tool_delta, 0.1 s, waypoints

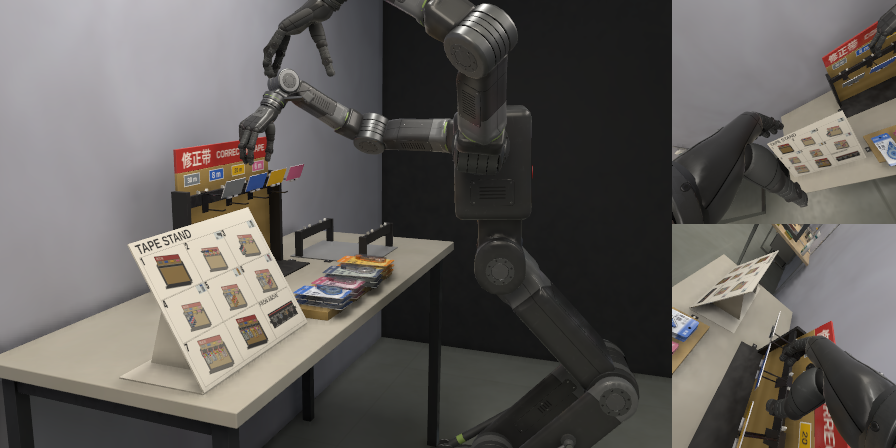R -209 193 1901, -10 99 7, -56 1 -83, 62, tips 15 8 125, 24 86 125, 6 85 126, -10 40 66, -22 39 59. L -68 -25 1437, 0 100 0, 98 0 -22, 96, tips 15 12 123, 21 -106 124, 4 -106 125, -13 -107 122, -28 -104 102. Base. Camera 542, 0 19 98, 100 1 0

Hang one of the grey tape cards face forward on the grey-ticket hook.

R500501500500500501499t500500500i500500500m500500500r500500499l500500500 L500500499500500500500 B492501475
